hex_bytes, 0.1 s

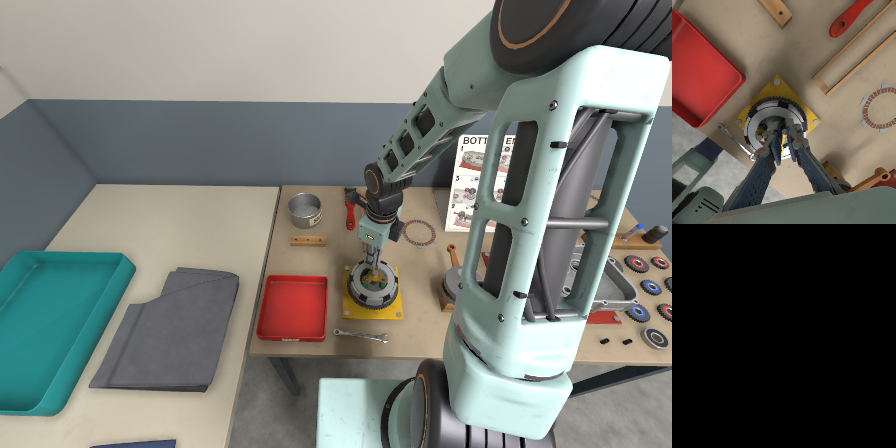R 94 633 401, 0 100 0, 51 0 86, 9. Base. Camera 753, 0 77 63, 100 0 0

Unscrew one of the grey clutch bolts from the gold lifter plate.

7FC8108007FE7FDA0EE1D800800800
